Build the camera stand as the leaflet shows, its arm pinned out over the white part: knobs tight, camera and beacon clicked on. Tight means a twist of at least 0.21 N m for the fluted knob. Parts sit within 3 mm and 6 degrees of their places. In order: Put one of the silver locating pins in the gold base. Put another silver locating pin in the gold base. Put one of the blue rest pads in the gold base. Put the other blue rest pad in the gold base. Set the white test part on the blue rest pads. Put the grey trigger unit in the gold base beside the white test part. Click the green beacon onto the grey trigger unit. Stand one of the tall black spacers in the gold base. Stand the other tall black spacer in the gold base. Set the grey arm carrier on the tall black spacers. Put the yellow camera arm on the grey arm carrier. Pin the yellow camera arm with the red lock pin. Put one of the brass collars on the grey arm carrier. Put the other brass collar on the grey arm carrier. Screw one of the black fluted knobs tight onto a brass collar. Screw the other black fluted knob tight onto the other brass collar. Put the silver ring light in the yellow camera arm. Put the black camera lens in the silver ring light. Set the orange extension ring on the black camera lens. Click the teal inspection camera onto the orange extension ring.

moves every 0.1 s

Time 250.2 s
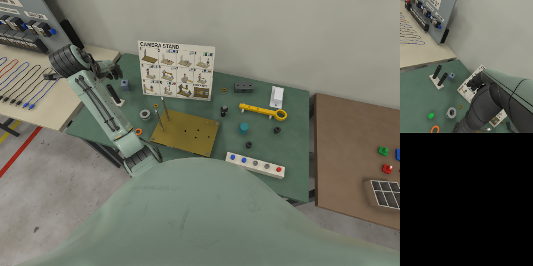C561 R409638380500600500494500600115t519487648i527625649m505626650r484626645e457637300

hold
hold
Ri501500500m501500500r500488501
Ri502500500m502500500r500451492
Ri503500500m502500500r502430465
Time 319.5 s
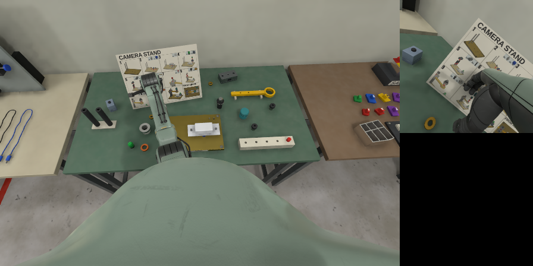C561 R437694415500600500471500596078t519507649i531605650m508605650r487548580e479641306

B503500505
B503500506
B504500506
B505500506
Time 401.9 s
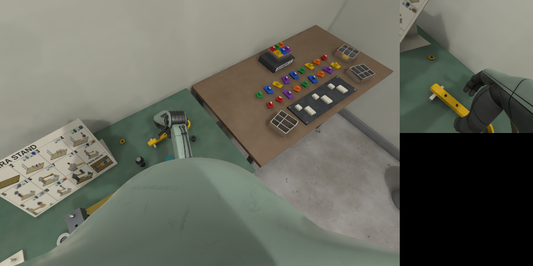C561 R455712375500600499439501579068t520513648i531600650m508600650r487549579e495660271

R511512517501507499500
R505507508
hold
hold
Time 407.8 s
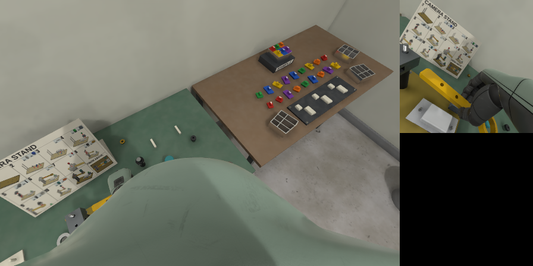C561 R427686289500600501446499584018t520536648i530573650m509573650r486551567e523659238

R497500475
R498502487499498500500
hold
hold
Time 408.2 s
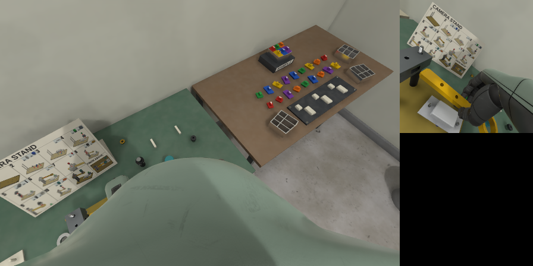C561 R427687284500600500445500583018t520536648i530573650m509573650r486551567e525659240

hold
hold
R500499499
hold
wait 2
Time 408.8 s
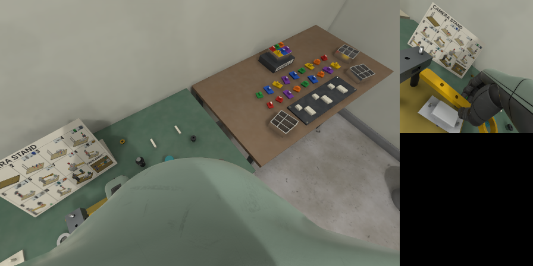C561 R427687284500600500444500583018t520536648i530573650m509573650r486551567e525659240

R498499499501500499500
R496500498502500497500
R494500497503500497500
R494500497503500497500
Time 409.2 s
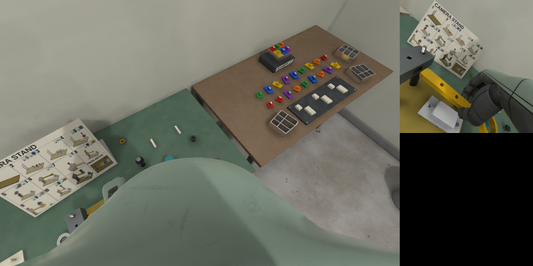C561 R425687283503600503444499583018t520536648i530573650m509573650r486551567e523660242

R495500497503500497500t503522493i499489497m498489495r500501500
R495500497502500498500
R495500497502500498500
R495500497502500497500
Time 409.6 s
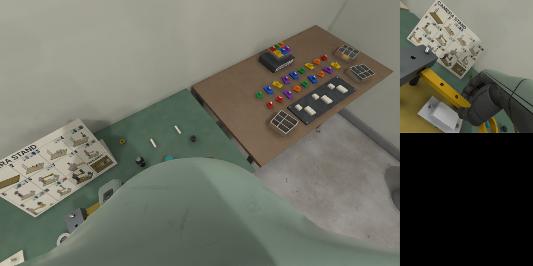C561 R423688282507599507445498583018t520536648i531573650m507573650r486552567e520660244

R494499497
R495499497
R496499496
R496499496
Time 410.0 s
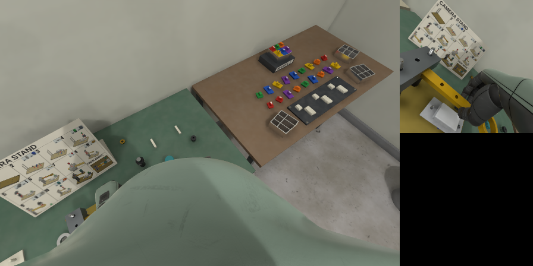C561 R421688280508599508445498583018t520536648i531573650m507573650r486552567e517661245

R495499497
R496499498501500500500
R498499499
R499499499500500500500
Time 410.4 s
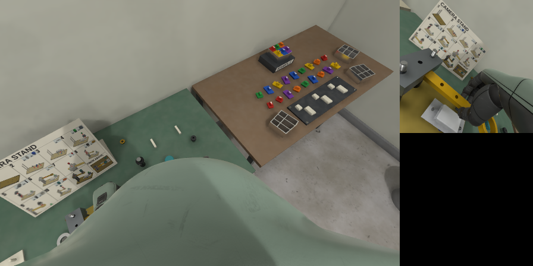C561 R419688280508599508444498583018t520536648i531573650m507573650r486552567e516661245

R500499500
hold
R498499499
R492499494
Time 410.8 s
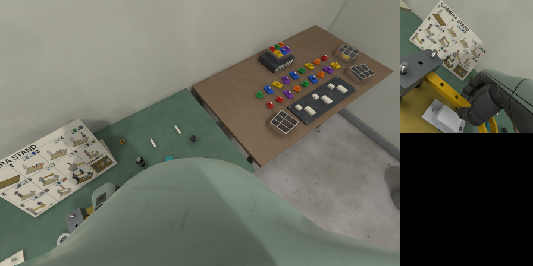C561 R418688279508599508444498583018t520536648i531573650m507573650r486552567e515661245

R486499490
R482499488
R480499487
R480499487
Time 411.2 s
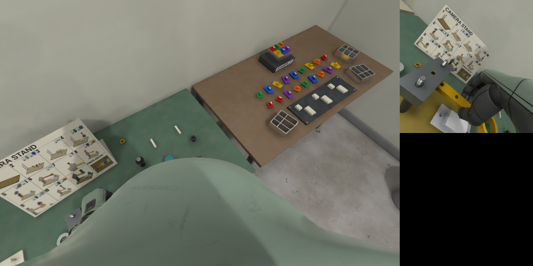C561 R410688274508599508445498583018t520536648i531573650m507573650r486552567e508662247

R482499488
R484499489
R488499492
R494499496
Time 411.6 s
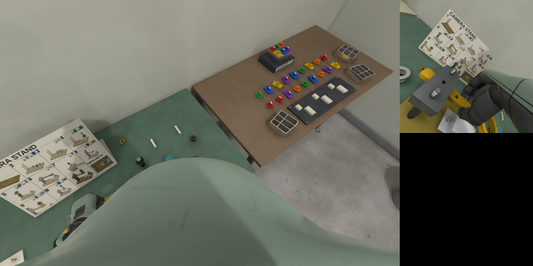C561 R404688270508599508445498583018t520536648i531573650m507573650r486552567e500663247

hold
Rt501522493m500489495
hold
hold
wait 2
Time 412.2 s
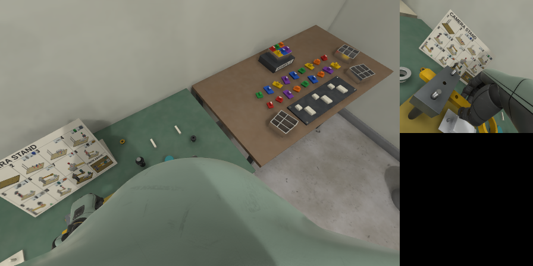C561 R404688270508599508445498583018t520536648i531573650m508573650r486552567e500663247

R502499501
hold
hold
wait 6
Rt500511497i499494498m500495498
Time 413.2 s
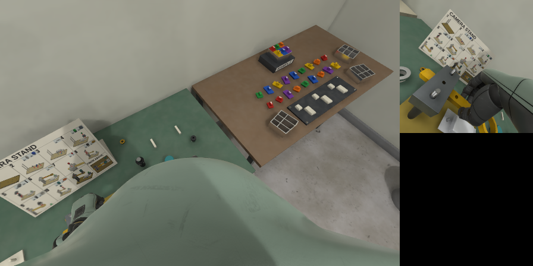C561 R405688270508599508445498583018t520536648i531573650m508573650r486552567e500663247

Rt501500500i500499500m500499500
Rt500499500i500501500m500501500
hold
Rt500500499i500501500m500501500
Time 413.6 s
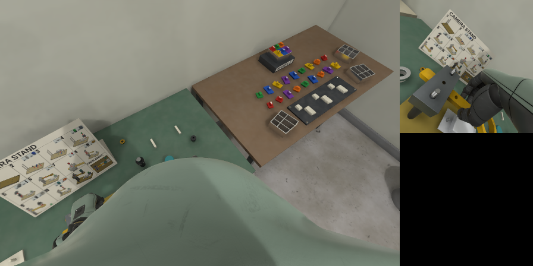C561 R404687270508599508445498583022t520533649i531574650m508575650r486552567e500662247

Ri500501500m500501500
Rt500496500i500506500m500505500r500500501
Rt499492500i500509499m500509499r500498505
Rt499494501m500507500r500499506
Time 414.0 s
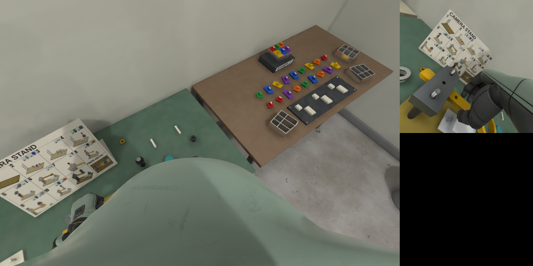C561 R404687270508599508445498583035t520528648i531582650m508581650r486550570e500663247

Rt500498500i500504500m500504500r500499506
R501498500i500502500m500502500r501499506
R501489501t500498500i500504500m500505500r501499505
R503480504m500504500r500499504
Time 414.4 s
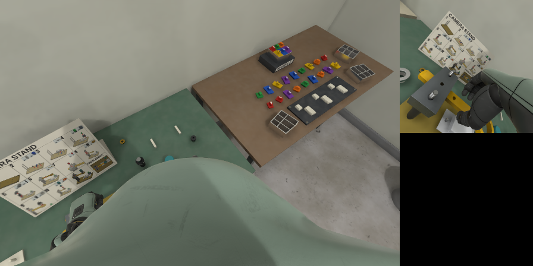C561 R405684270508599508444498583041t519526649i531586650m508586650r487549578e500663247

R512479518499502501500r500499503
R523483533499503501500
R530487541499503500500
R532489542500503500500
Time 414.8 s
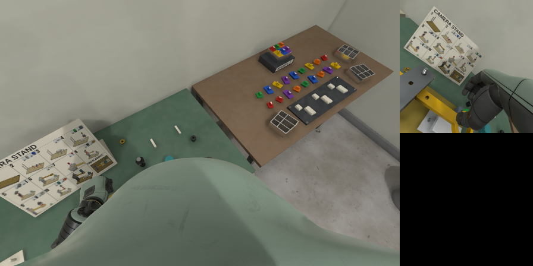C561 R415677285507600506448499585044t519525649i531588650m508588650r487548580e503662246

R533491541500503500500
R532492539501503501500
R531493537501503500500
R531494535501503500500
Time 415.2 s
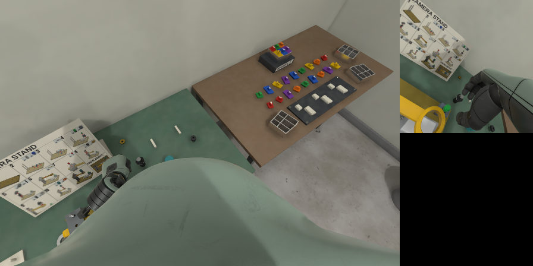C561 R429673302506600505451499587044t519525649i531588650m508588650r487548580e509662243

R531495533501503500500
R532496531
R532497529500502500500
R532497527
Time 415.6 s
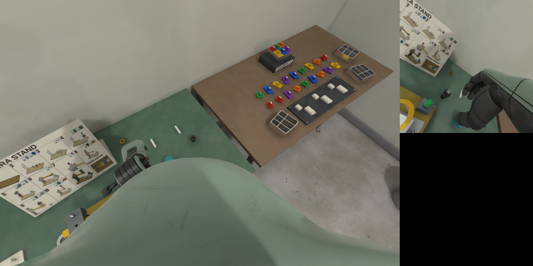C561 R443672315505600504454499589044t519525649i531588650m508588650r487548580e509662238

R532498526
R533499524
R534500522
R534501519500501500500
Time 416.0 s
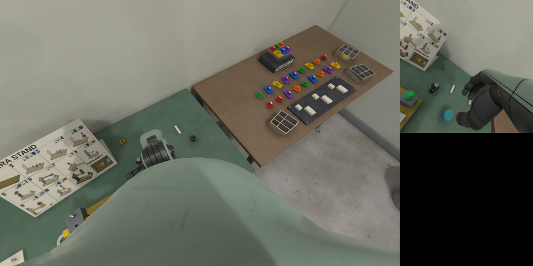C561 R458671325505600504454499589044t519525649i531588650m508588650r487548580e506662235

R535502516
R537503514500500500500
R538504513
R539505510
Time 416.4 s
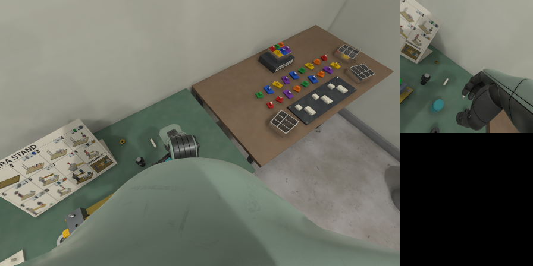C561 R474673331504600504454499589044t519525649i531588650m508588650r487548580e502662233

R539506507500500500500
R534506504
R525505502
R514503501
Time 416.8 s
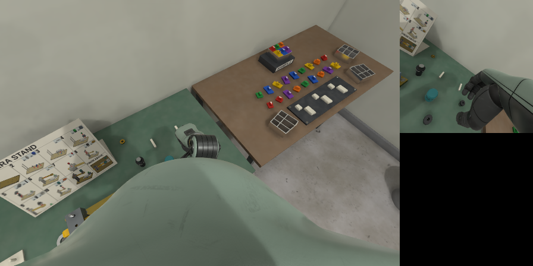C561 R488675333503600504454498589044t519525649i531588650m508588650r487548580e498661232

R505501500
hold
hold
hold
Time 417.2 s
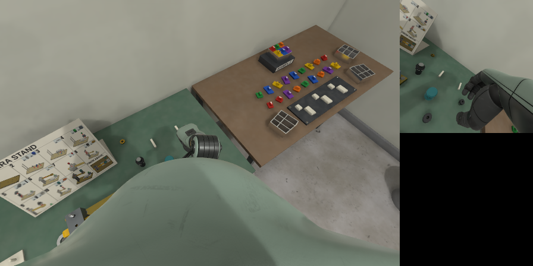C561 R488675333504600503454499589044t519525649i531588650m508588650r487548580e498661232

B500500504
B500500512
B500500523
R499500500 B500500534
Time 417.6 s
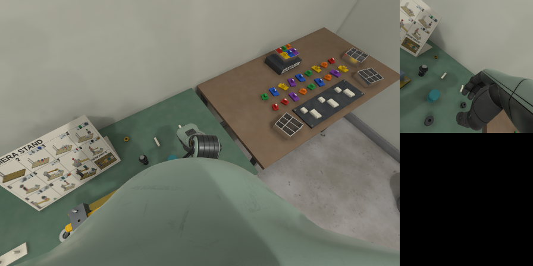C561 R488675333504600503454499589044t519525649i531588650m508588650r487548580e498661232

B500500543
R499500500 B499500550
B499500555
B500500559
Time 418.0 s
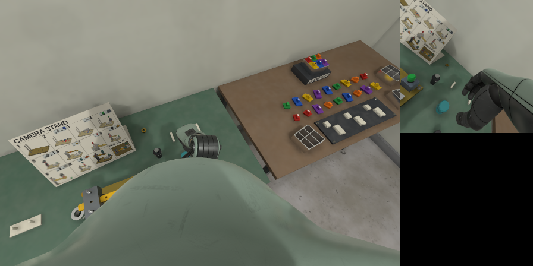C561 R488675333504600503454499589044t519525649i531588650m508588650r487548580e498661232

B500500561
B499500562
B499500560
B500500555
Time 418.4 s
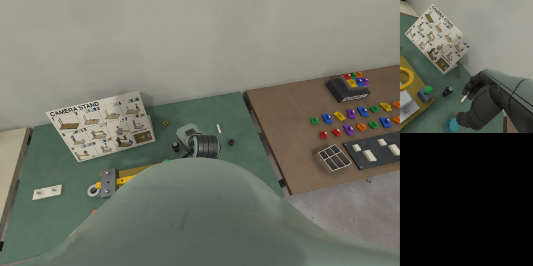C561 R488675333504600503454499589044t519525649i531588650m508588650r487548580e498661232

B500500549
B500500543
B500500534
B500500524
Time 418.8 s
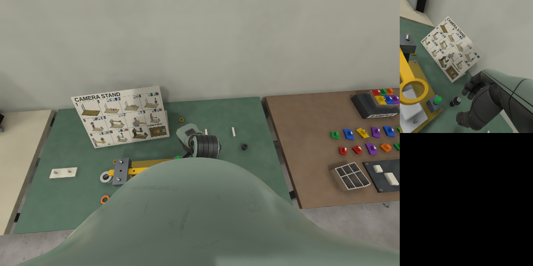C561 R488675333504600503454499589044t519525649i531588650m508588650r487548580e498661232

B500500513
R501500500
hold
hold
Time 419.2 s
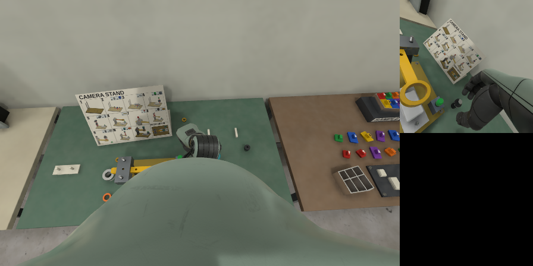C561 R488675333504600503454499589044t519525649i531588650m508588650r487548580e498661232

hold
hold
R510502499
R521505498
R532508497499501500500
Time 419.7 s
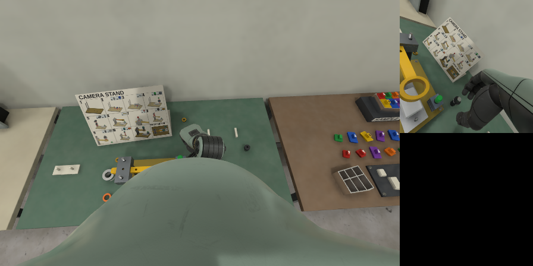C561 R493676332504600504454499589044t519525649i531588650m508588650r487548580e497661232

R540511495499502500500
R544513492500503501500
R545513489500503500500
R545514486499504499500
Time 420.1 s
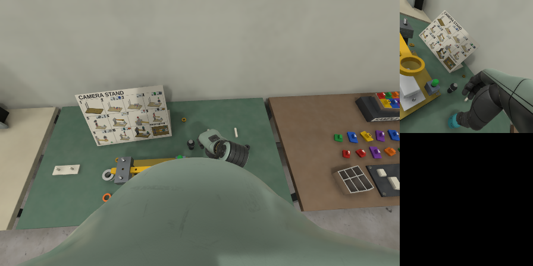C561 R511681329502600503457498590044t519525649i531588650m508588650r487548580e492661233

R546516484499505499500
R545517482499506500500
R545517481498507500500
R544517480498507499500
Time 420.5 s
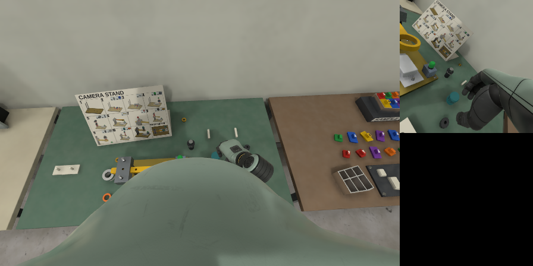C561 R531689321501600502465498594044t519525649i531588650m508588650r487548580e489661236

R544517478499507499500
R543517477499508499500
R542518477498508499500
R541518477498508500500
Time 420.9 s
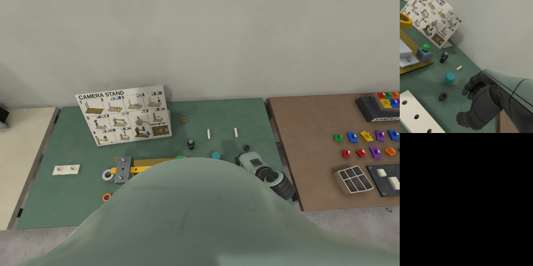C561 R550696311501600502476499597044t519525649i531588650m508588650r487548580e490662241

R542519476499509500500
R540519476499509500500
R537519477498509500500
R529517482498507499500
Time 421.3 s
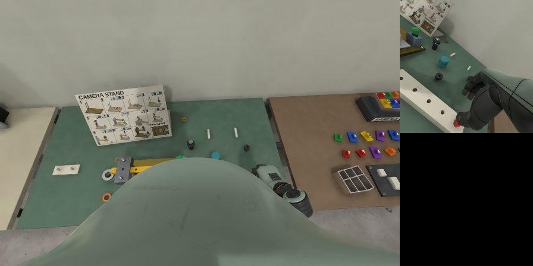C561 R568705301500600501490499599044t519525649i531588650m508588650r487548580e495662246

R519513488499505499500
R510508494
hold
R500500500499500500500
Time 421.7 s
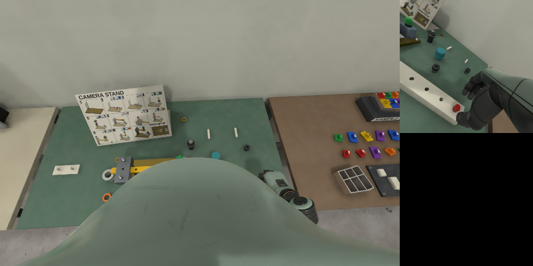C561 R573708297500600501494499600044t519525649i531588650m508588650r487548580e498662246

hold
hold
hold
hold
R500506500t500503500i500498500m500498500
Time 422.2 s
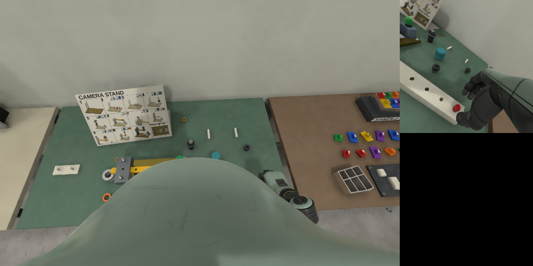C561 R573708297500600500494500600044t519525649i531588650m508588650r487548580e498662246

R499514501t500506500i500496500m500495500
R499520501i500496500
R500522501t500505500i500496500m500495500
R500518500500500499500t500504500i500496500m500495500
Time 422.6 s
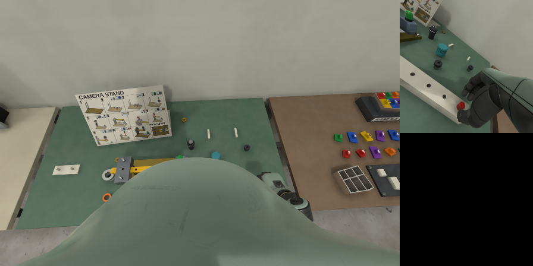C561 R573716298500600500494500600033t519531649i531583650m508582650r487548580e497662246

R500512500t500504500i500496500m500495500
R500506500t500504500i500496500m500495500
Rt500504500i500496500m500495500
Rt500504500i500496500m500495500
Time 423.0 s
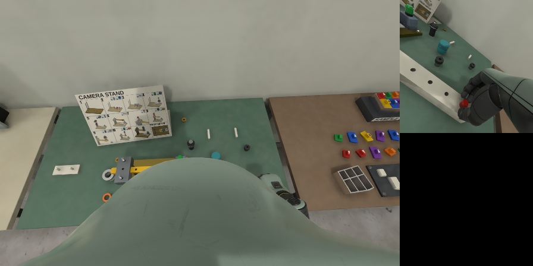C561 R573720298500600500494500600022t520535649i531578650m508576650r487548580e497662246

Rt500504500i500496500m500495500
Rt500504500i500496500m500495500
Rt500505500i500496500m500495500
Rt499500500i500495500m500499500
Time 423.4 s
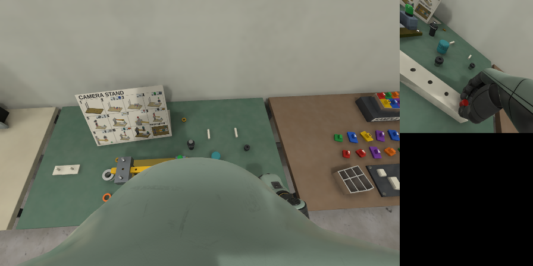C561 R573720298500600500494500600013t520539649i531573650m508571650r487548580e497662246

Ri500495500m500500499
Rt500504499i499499500m500497499
Rt501512497i499499499m500495498r500500498
Rt502515496i499498499m500493498r500500496
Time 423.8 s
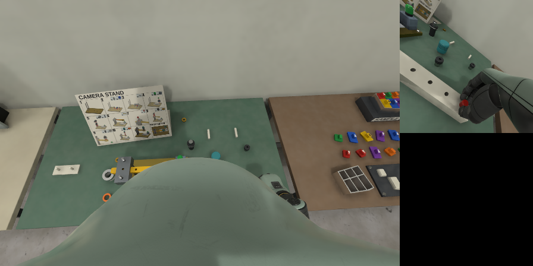C561 R573720298500600500494500600012t519539649i531571650m508570650r487548579e497662246

Ri499496498
Rt501511497i499495498r500500496
Rr500500497
R500499500r500500497
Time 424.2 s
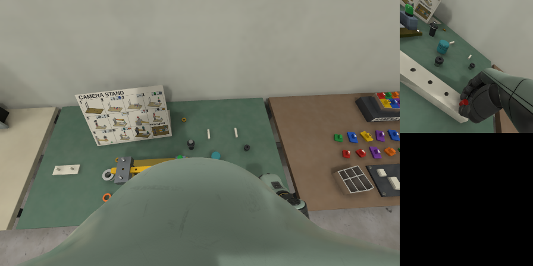C561 R573720298500600500494500600011t520541649i531572650m508570650r487548574e497662246

R500491500r500501497
R500481500
R499476500r500501497
R496475502500499500500t500512496r500501497
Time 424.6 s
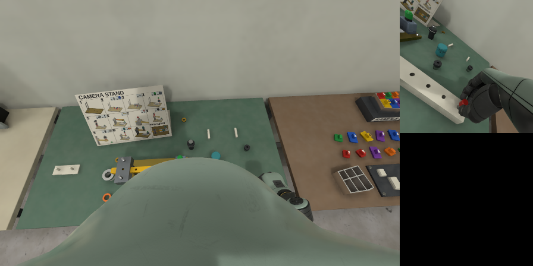C561 R573713298501600500494500600011t520541649i531572650m508569650r487550571e497662246

R485475509500496501500t500514496i499494498m499494497r500501497
R471477516500493501500t500512496r500501498
R462478520500492500500t501513496r500501499
R458479522500491500500t501515496i499493498m500493497
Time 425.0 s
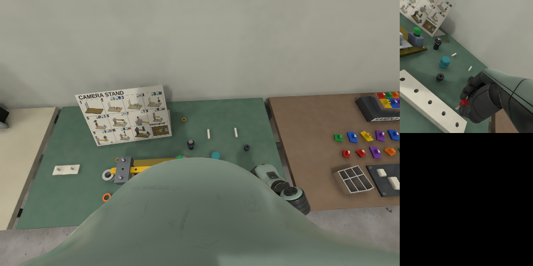C561 R562702304501600500485500599010t520541649i531572650m507569650r487551568e492662244

R455479522500489501500
R455480521500489501500
R455481520501489501500t501515495
R455480519501489501500
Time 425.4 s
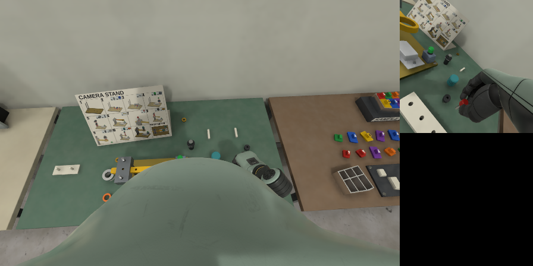C561 R542693313501600499469501595010t520542649i531572650m508569650r487551568e489662239

R453481518501489501500
R452481517501488502500
R452481515501488502500
R452481513501488501500
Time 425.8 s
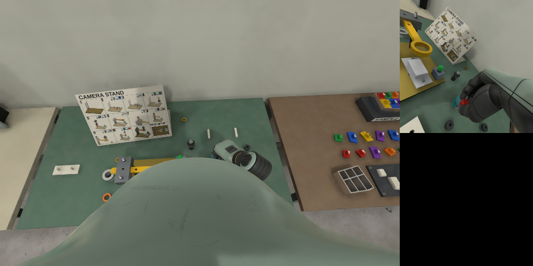C561 R521684320501600499453501588009t520542649i531572650m508569650r487551568e490661235

R451482511501488501500
R450482509500488502500
R449482507500487502500
R450483506501487502500
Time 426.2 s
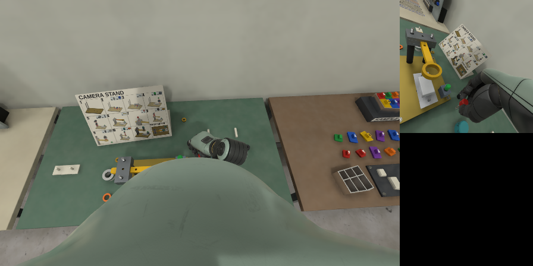C561 R499676324501600499437501578009t520542649i531572650m508569650r487551568e495662235

R450485503501488502500
R451486501500489502500
R450487499500490501500
R450488497500490501500
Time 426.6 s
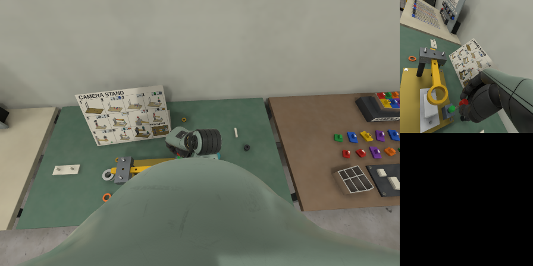C561 R477670325501600499425501566009t520542649i531572650m508569650r487551568e499662239

R450489495501491502500
R450491494500492502500
R450493492500492502500
R450494491500492502500
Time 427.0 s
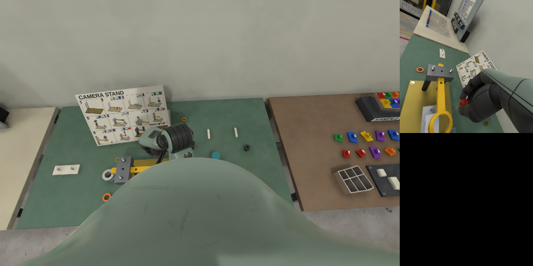C561 R455666321501600500417501556009t520542649i531572650m508569650r487551568e500662245

R449496489500493502500
R448498487500494501500
R449500486500495501500
R451501486500496502500i498492497
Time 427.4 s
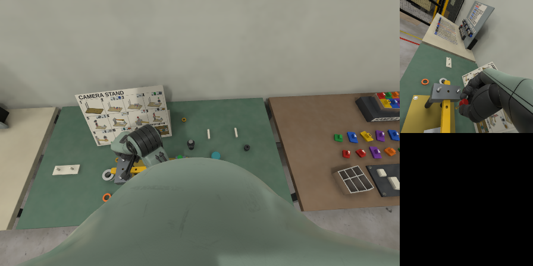C561 R433665316501600500412501548009t520542649i532572650m508569650r487551568e497662250

R460504488500497502500
R473506491500498501500
R485505495
hold
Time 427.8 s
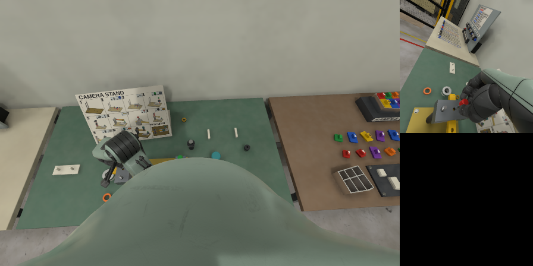C561 R420667311501600500411501545009t520542649i531572650m508569650r487551568e495662252

Rt500512496i498493498m500494497
Rt500509497i498494498
R500500500500500501500
Rt500510497m500495498
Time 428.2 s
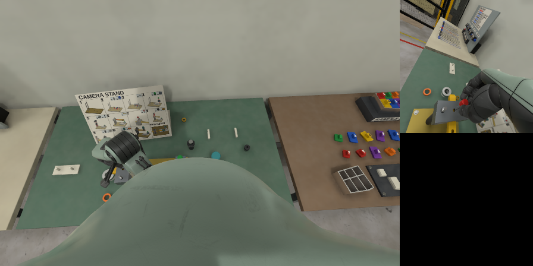C561 R420667311500600500411500545010t520541649i531571650m508569650r487551568e495662252

hold
hold
hold
R500502500
